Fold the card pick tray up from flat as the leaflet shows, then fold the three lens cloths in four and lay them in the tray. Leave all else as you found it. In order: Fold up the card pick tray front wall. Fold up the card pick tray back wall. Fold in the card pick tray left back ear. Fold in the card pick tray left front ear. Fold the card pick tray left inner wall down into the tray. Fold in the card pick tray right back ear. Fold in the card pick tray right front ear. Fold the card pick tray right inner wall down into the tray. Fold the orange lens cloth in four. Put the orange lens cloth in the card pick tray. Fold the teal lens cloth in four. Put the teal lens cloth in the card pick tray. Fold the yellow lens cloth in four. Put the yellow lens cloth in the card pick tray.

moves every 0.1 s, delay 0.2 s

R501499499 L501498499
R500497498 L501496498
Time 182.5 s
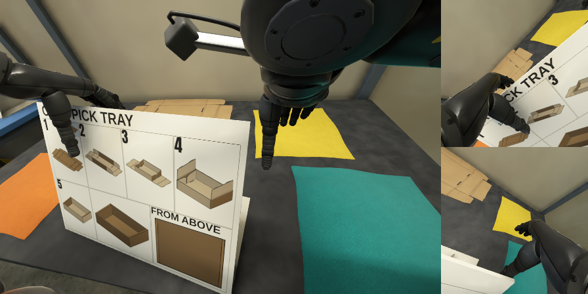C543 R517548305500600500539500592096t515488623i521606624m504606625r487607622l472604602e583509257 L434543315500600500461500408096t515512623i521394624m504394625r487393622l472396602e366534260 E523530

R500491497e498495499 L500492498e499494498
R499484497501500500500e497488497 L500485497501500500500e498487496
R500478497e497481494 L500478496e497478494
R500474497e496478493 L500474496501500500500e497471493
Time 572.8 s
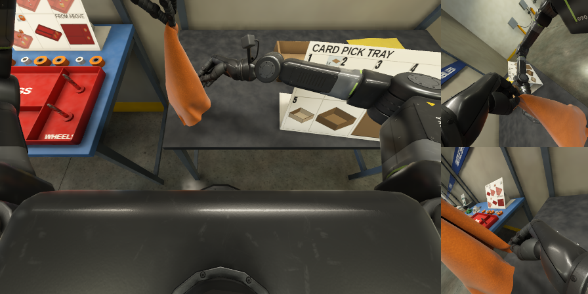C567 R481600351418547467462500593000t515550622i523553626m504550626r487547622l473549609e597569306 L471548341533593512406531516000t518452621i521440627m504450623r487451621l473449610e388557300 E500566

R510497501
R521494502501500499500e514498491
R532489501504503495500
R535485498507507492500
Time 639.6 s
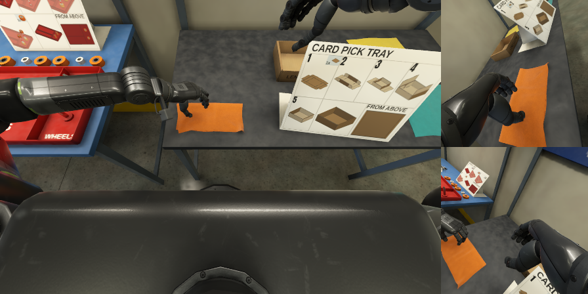C567 R541558347467594513458473587044t515517624i521576626m504576626r487577622l473579609e628537273 L477622340514599506416515448050t515486625i521421625m504421625r487420621l472418610e381558293 E500566

R504494498 L512507506499517505500
L511507506500518504500
L511506506500518504500
L511506505500517504500
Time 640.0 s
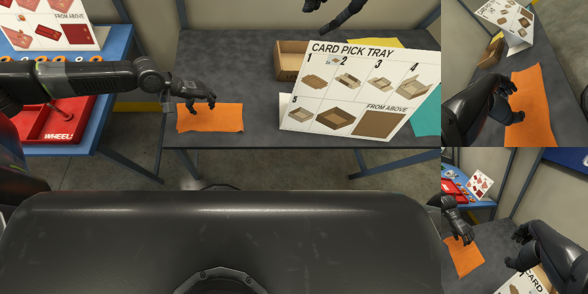C567 R548550345465593509452474584044t515517624i521576626m504576626r487577622l473579609e630537269 L482625343509600502406509468050t515486625i521421625m504421625r487420621l472418610e388555301 E500566

L511509504500515504500
L507516502500511503500
L503521501500508503500e514511507
R498499499 L501524500500507503500e512510505
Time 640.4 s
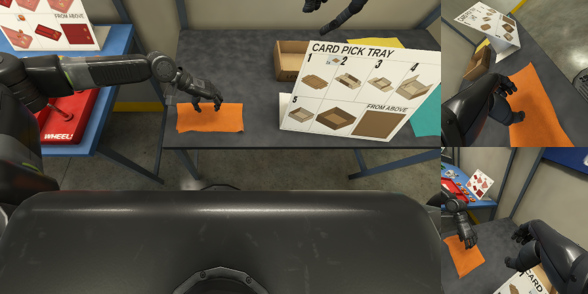C567 R549550345465593509452474584044t515517624i521576626m504576626r487577622l473579609e630537269 L486628345504600500401504489050t515486625i521421625m504421625r487420621l472418610e396559307 E500566

L500519500500505502500
L500510500
hold
hold
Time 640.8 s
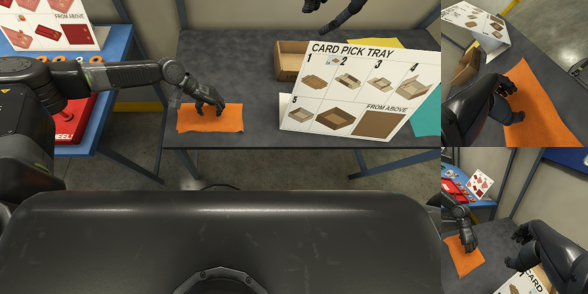C567 R548550345465593509452474584044t515517624i521576626m504576626r487577622l473579609e630537269 L487636345500600500400500499050t515486625i521421625m504421625r487420621l472418610e401563309 E500566

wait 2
L499499499
R498498498 L498499499
hold
L498498499
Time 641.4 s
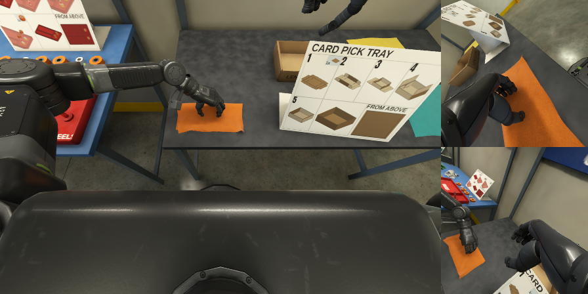C567 R548550345465593509452474584044t515517624i521576626m504576626r487577622l473579609e630537269 L487637345500600500400500500050t515486625i521421625m504421625r487420621l472418610e401564309 E500566

hold
R499499499
hold
L499500499
L499501499
L499503499
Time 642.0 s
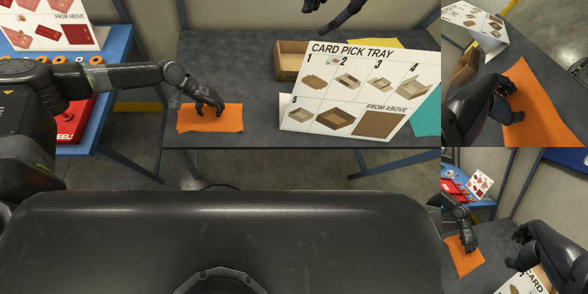C567 R548550345465593509452474584044t515517624i521576626m504576626r487577622l473579609e630537269 L487637345500600500400500500050t515486625i521421625m504421625r487420621l472418610e401564309 E500566

L499503499
L500503499
L500503499
L499503499
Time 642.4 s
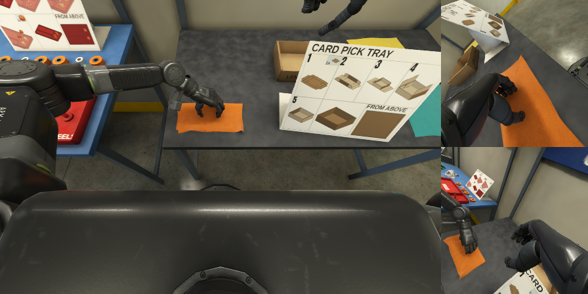C567 R548550345465593509452474584044t515517624i521576626m504576626r487577622l473579609e630537269 L487638345500600500400500500050t515486625i521421625m504421625r487420621l472418610e401564309 E500566

L499503499
L499503499
L499503499
hold
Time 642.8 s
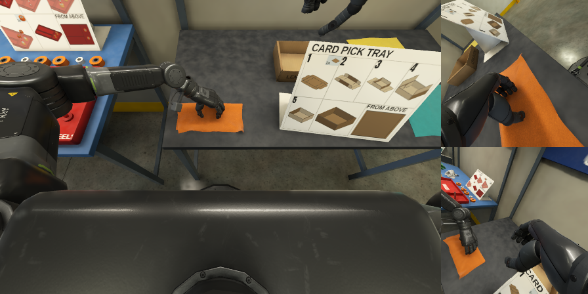C567 R548550345465593509452474584044t515517624i521576626m504576626r487577622l473579609e630537269 L487639345500600500400500500050t515486625i521421625m504421625r487420621l472418610e401565309 E500566

Li500499500m500499500
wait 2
L499503499500501501500
L499503499500501502500t499500500
L499503499500500502500m500499501
hold
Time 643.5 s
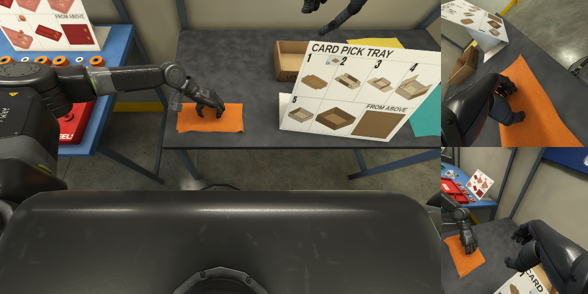C567 R548550345465593509452474584044t515517624i521576626m504576626r487577622l473579609e630537269 L487640346500600500400500500050t515486625i521421625m504421625r487420621l472418610e402565309 E500566

L498502499
hold
hold
L499503499i500499501
hold
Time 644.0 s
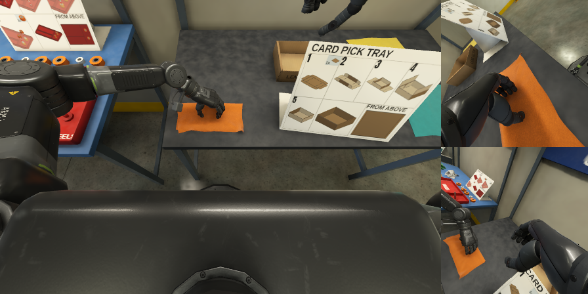C567 R548550345465593509452474584044t515517624i521576626m504576626r487577622l473579609e630537269 L487639346499600500400499500050t515486625i521421626m504421625r487420621l472418610e402565309 E500566

hold
Lm499498501
hold
Lt500495500i500506500m500505500r500505500l500504500
hold
L498503499t500495500i500506500m500506500r500505500
Lt500495500i500507500m500505500r500505500l500504500
Li500507500m500505500r500505500
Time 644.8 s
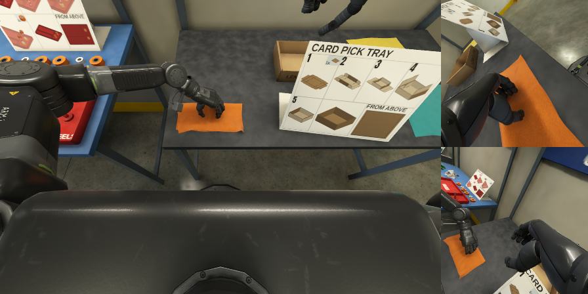C567 R548550345465593509452474584044t515517624i521576626m504576626r487577622l473579609e630537269 L487639346499600500400499500042t515482625i521425626m504425625r487424622l472422610e402565309 E500566

Lt500496500i500507500m500505500r500505500l500504500
Lt500495500i500507500m500505500r500505500l500504500
L498504499t500495500i500507500m500505500r500505500l500504500
Lt500495500i500508500m500505500r500505500l500505500
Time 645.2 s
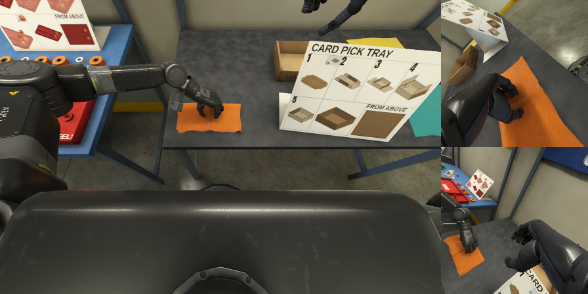C567 R548550345465593509452474584044t515517624i521576626m504576626r487577622l473579609e630537269 L487639346499600500400499500031t515478625i521431626m504431625r487430622l472426610e402565309 E500566

Lt500495500i500508499m500505500r500505500l500505500
Lt500495500i500508499m500505500r500505500l501506500
Lt500495500i500507500m500505500r500505500l501506500
Lt500494500i500505500m500505500r500505500l500506500
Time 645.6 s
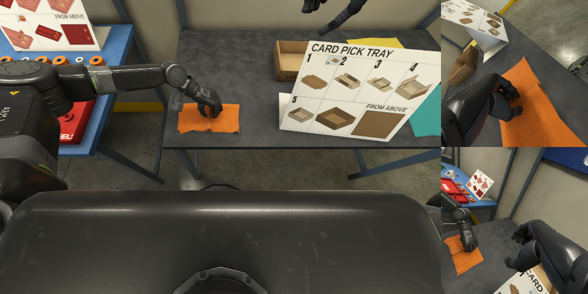C567 R548550345465593509452474584044t515517624i521576626m504576626r487577622l473579609e630537269 L487639346499600500400499500018t515472625i521440626m504437625r487437622l472432610e402565310 E500566

Lt500494500i500506500m500505500r500505500l500506500
Lt500493499i500507499m500505500r500505500l500506500
Lt501492499i500502499m500505500r500505500l500506500
Lt501492499m500505500r500505500l500506500
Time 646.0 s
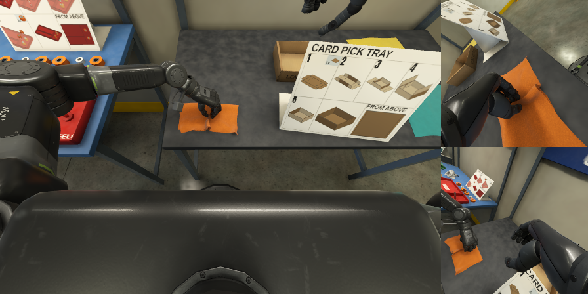C567 R548550345465593509452474584044t515517624i521576626m504576626r487577622l473579609e630537269 L487639346499600500400499500008t514467625i521445627m504444625r487443622l472440610e402565310 E500566

L497503498t501495500m500505500r500505500l500506500
Lt501498499m500506499r500506500l500506499
Lt501496499m500504500l500505499
Lt503479493i499510497m500505497
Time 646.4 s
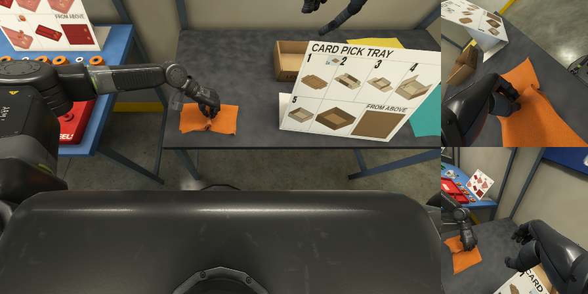C567 R548550345465593509452474584044t515517624i521576626m504576626r487577622l473579609e630537269 L487639346499600500400499500002t514464625i521446626m504448626r487449622l472447610e402565310 E500566

L498504499t505464484i499517493m501508495
Lt508454474i498523488m501511493
hold
L499503498
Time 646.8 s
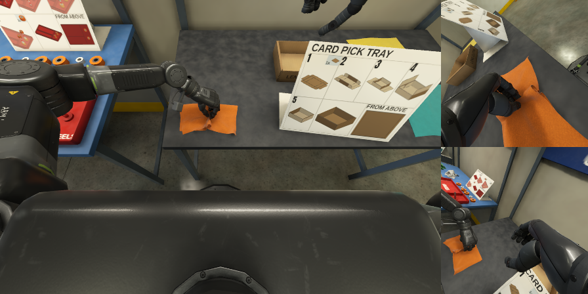C567 R548550345465593509452474584044t515517624i521576626m504576626r487577622l473579609e630537269 L487639346498600501400498500000t514462625i523448626m504449626r487452622l472451609e402565310 E500566

Li496524488m504513493
Lt507457475i497524488
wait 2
Lt507456474
hold
Li497525487
hold
L499498500
L499492499499500499500
L499485499499500498500
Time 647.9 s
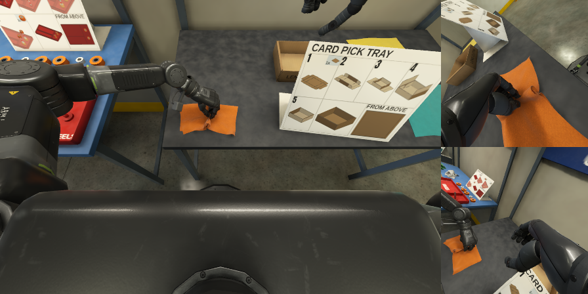C567 R548550345465593509452474584044t515517624i521576626m504576626r487577622l473579609e630537269 L487639346498600500400498500000t514460625i522447626m502449625r487453622l472451609e402565310 E500566

L499477499t507459475
L499470499
L500464500
L500460500e496480501
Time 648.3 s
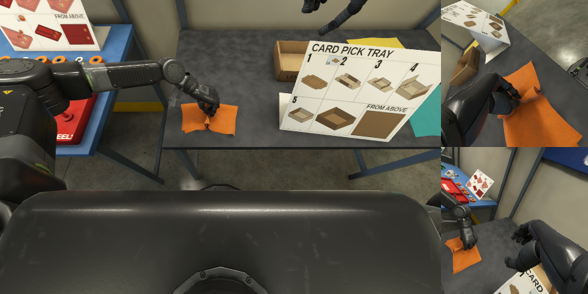C567 R548550345465593509452474584044t515517624i521576626m504576626r487577622l473579609e630537269 L487635345500600499400500500000t514458624i522446626m502450625r487453622l472451609e401563309 E500566

L500458501e496477501
L499459501e496479500
L499459502e497480500
L499459502e498480500
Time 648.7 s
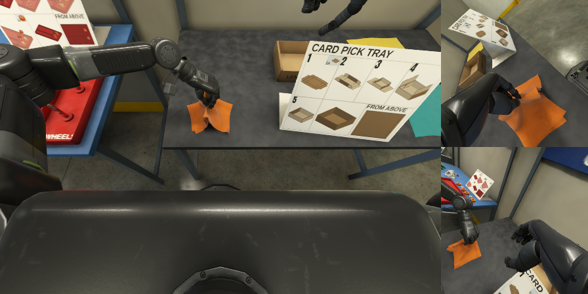C567 R548550345465593509452474584044t515517624i521576626m504576626r487577622l473579609e630537269 L487620346500600499400500500000t514458624i522446626m502450625r487453622l472451609e399555309 E500566

L500459502e499480500
L500461501e500482500
L500473500e499488499
hold
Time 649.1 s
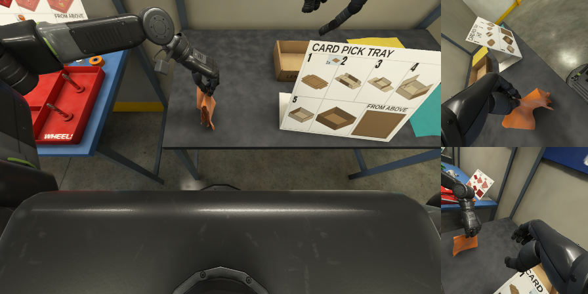C567 R548550345465593509452474584044t515517624i521576626m504576626r487577622l473579609e630537269 L487605347500600499400500500000t514458624i522446626m502450625r487453622l472451609e398548309 E500566

hold
hold
hold
hold
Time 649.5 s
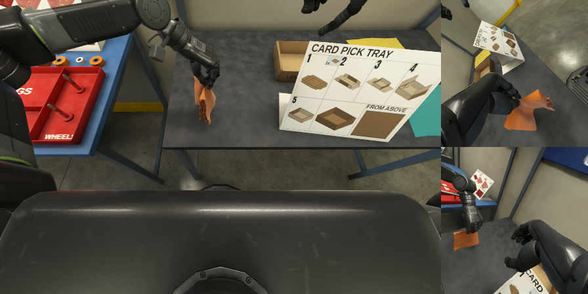C567 R548550345465593509452474584044t515517624i521576626m504576626r487577622l473579609e630537269 L487599347500600499400500500000t514458624i522446626m502450625r487453622l472451609e398545309 E500566

hold
B501498500
B505492500
B512484500
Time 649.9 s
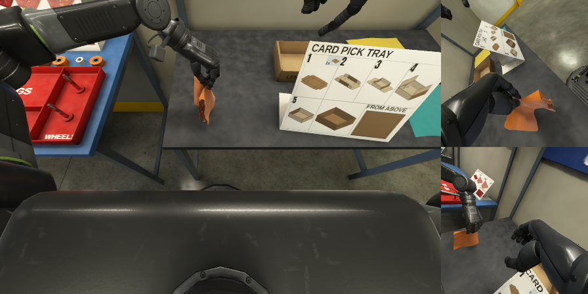C567 R548550345465593509452474584044t515517624i521576626m504576626r487577622l473579609e630537269 L487599347500600499400500500000t514458624i522446626m502450625r487453622l472451609e398545309 E500566

B519474500
B524465500
B529457501
B534452501
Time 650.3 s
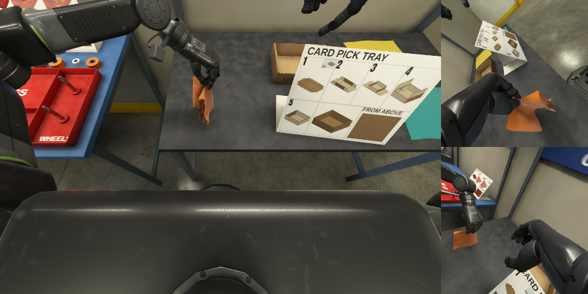C566 R548550345466593509451474584044t515517624i521576626m504576626r487577622l473579609e632537270 L488598348501600500400501500000t514458624i522446626m502450625r487453622l472451609e400545310 E500566

B537447500
B539444500
B539444500
B539445501
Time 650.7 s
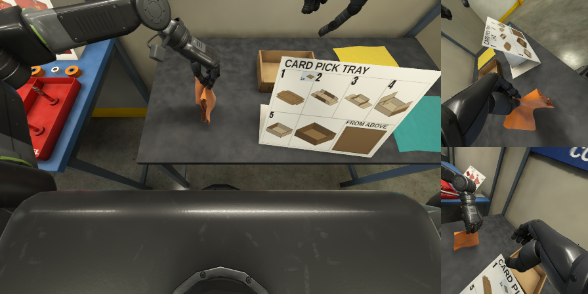C567 R548550345465593509452474584044t515517624i521576626m504576626r487577622l473579609e630537269 L487599348500600499400500500000t514458624i522446626m502450625r487453622l472451609e398545309 E500566

B537447501
B534451501
B530456500
B526463500
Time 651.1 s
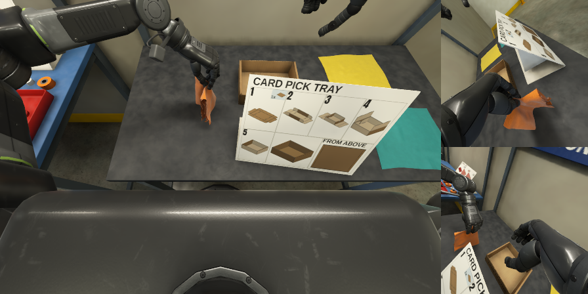C567 R548551345465593508452474584044t515517624i521576626m504576626r487577622l473579609e629537268 L487599347500600499400500500000t514458624i522446626m502450625r487453622l472451609e398545309 E500566

B520472500
B513482500
B507490500
hold
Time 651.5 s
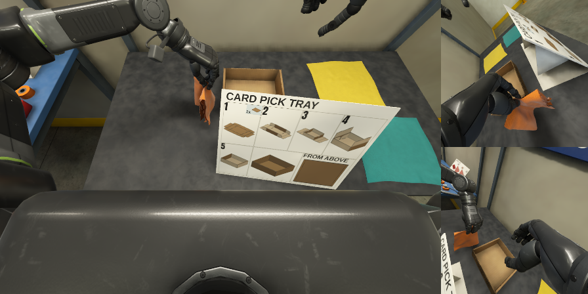C567 R547551345465593508452474584044t515517624i521576626m504576626r487577622l473579609e628537268 L486599347500600499400500500000t514458624i522446626m502450625r487453622l472451609e396545308 E500566

hold
hold
hold
hold
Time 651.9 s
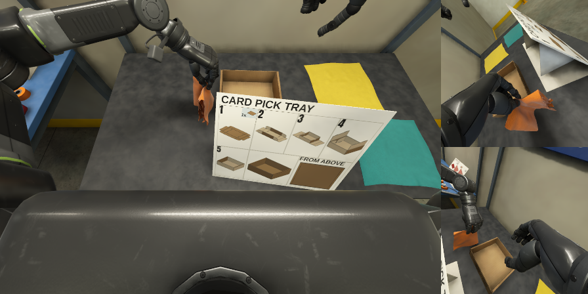C567 R547550345465593509451474584044t515517624i521576626m504576626r487577622l473579609e630537269 L487599347500600499400500500000t514458624i522446626m502450625r487453622l472451609e397545308 E500566

hold
hold
hold
hold
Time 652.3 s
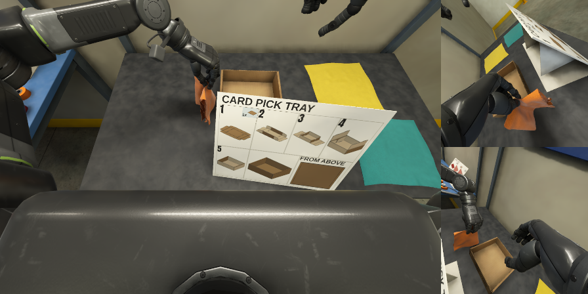C567 R548551345465593508452474584044t515517624i521576626m504576626r487577622l473579609e630537269 L487599347500600499400500500000t514458624i522446626m502450625r487453622l472451609e398545309 E500566

hold
hold
hold
hold
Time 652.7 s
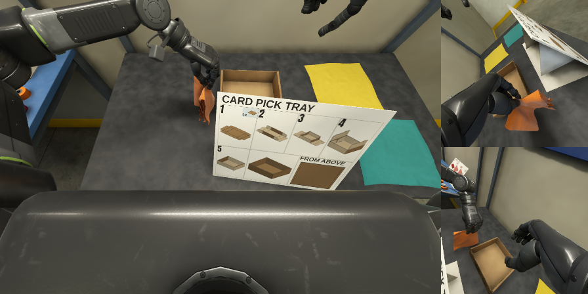C567 R548550345465593509452474584044t515517624i521576626m504576626r487577622l473579609e630537269 L487599347500600499400500500000t514458624i522446626m502450625r487453622l472451609e398545309 E500566

hold
hold
hold
hold
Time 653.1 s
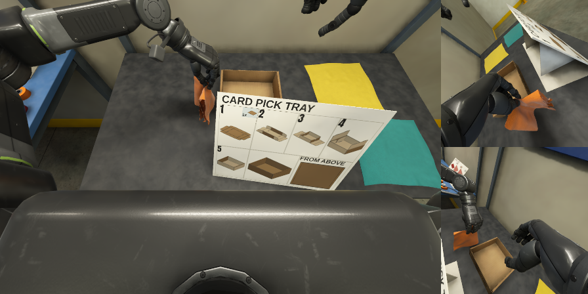C567 R548550345465593509452474584044t515517624i521576626m504576626r487577622l473579609e630537269 L487599347500600499400500500000t514458624i522446626m502450625r487453622l472451609e398545309 E500566

hold
hold
hold
hold
hold
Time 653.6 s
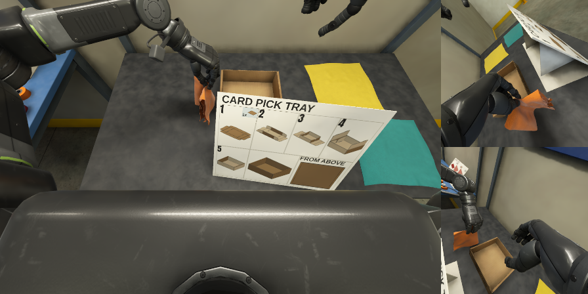C567 R548550345465593509452474584044t515517624i521576626m504576626r487577622l473579609e630537269 L487599347500600499400500500000t514458624i522446626m502450625r487453622l472451609e398545309 E500566

hold
L503491505500501498500
L508484512501501497500
L511479516501501496500
L513480517501501496500
L524486520500501496500
L536493525500501496500
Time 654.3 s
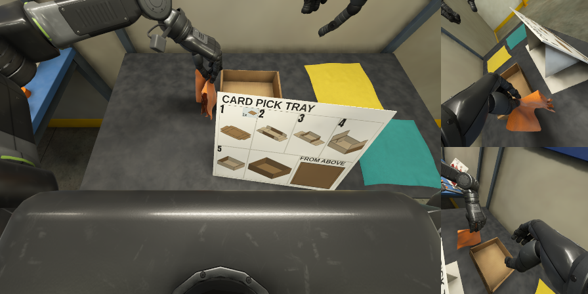C567 R548550345465593509452474584044t515517624i521576626m504576626r487577622l473579609e630537269 L490594351503600500400503501000t514458624i522446626m502450625r487453622l472451609e401545311 E500566

L545497528500501496500e548503520
L546498528500501497500
L546498528501501497500
L545499525501501496500
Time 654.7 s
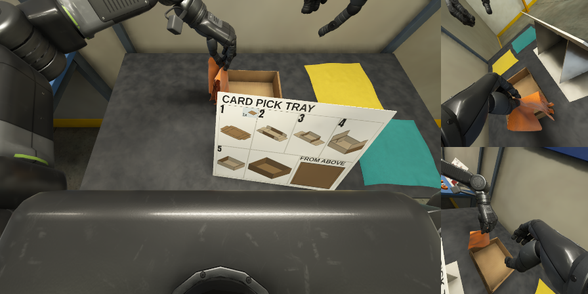C567 R548550345465593509452474584044t515517624i521576626m504576626r487577622l473579609e630537269 L502591361508600499400508502000t514458624i522446626m502450625r487453622l472451609e414546317 E500566

L546502517501500496500
L546506506501500496500e545507504
L547508499501500496500e542506501
L545510498501500496500e540507498
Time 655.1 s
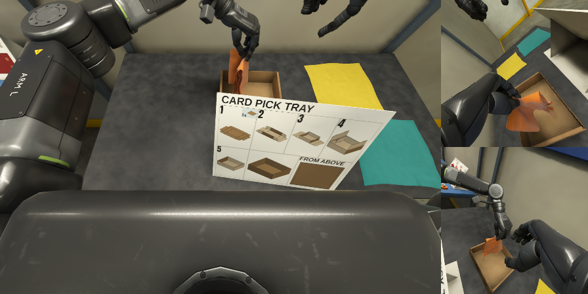C567 R548551345465593509452474584044t515517624i521576626m504576626r487577622l473579609e630537269 L520591370513599499401513504000t514457624i522446626m502450625r487453622l472451609e434548321 E500566

L537517497500499496500
L526528498500500497500
L515534499500500497500
L508534499501501497500
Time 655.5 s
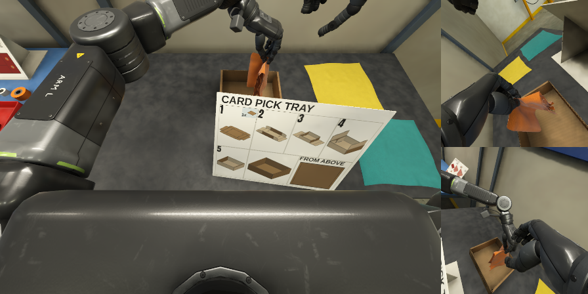C567 R548550345465593509452474584044t515517624i521576626m504576626r487577622l473579609e629537269 L538595370517599499402517504000t514457624i522446626m502450625r487453622l472451609e450551321 E500566

L502522498
L500509498
hold
hold
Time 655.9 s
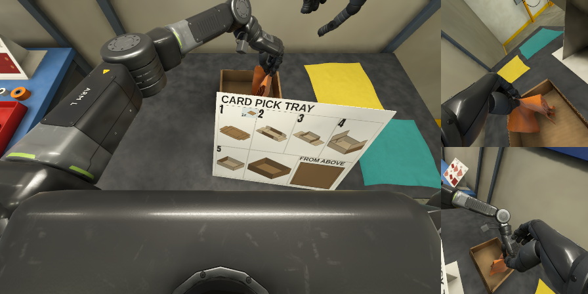C567 R548550345465593509452474584044t515517624i521576626m504576626r487577622l473579609e629537269 L542608370520598499402520505000t514457624i522446626m502450625r487453622l472451609e455560320 E500566

hold
hold
hold
hold
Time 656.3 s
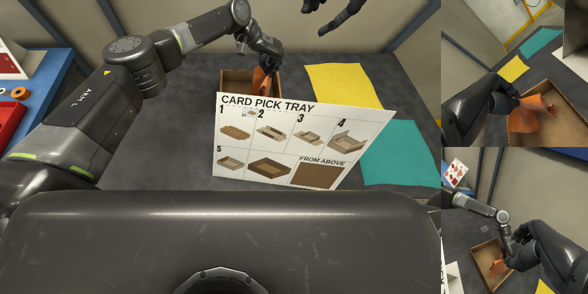C567 R548550345465593509452474584044t515517624i521576626m504576626r487577622l473579609e629537269 L543608370521598499402521505000t514457624i522446626m502450625r487453622l472451609e455560320 E500566

hold
hold
hold
hold
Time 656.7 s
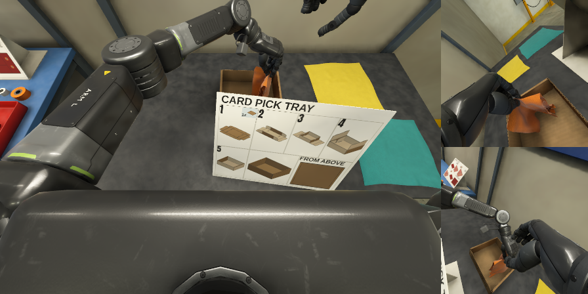C567 R548550345465593509452474584044t515517624i521576626m504576626r487577622l473579609e629537269 L543608370520598499402521505000t514457624i522446626m502450625r487453622l472451609e455560320 E500566

hold
hold
hold
hold
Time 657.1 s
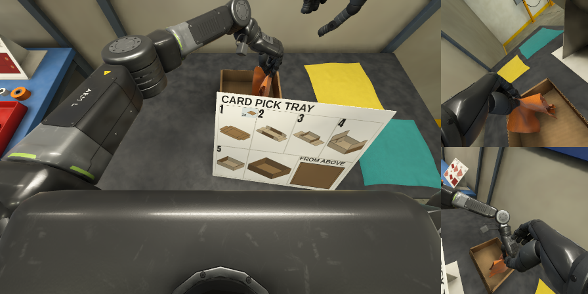C567 R548550345465593509452474584044t515517624i521576626m504576626r487577622l473579609e629537269 L542608370520598499402520505000t514457624i522446626m502450625r487453622l472451609e455560320 E500566

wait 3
L507497499499500496500
L514496500499500493500
L511500500499500492500
L501505500500500492500
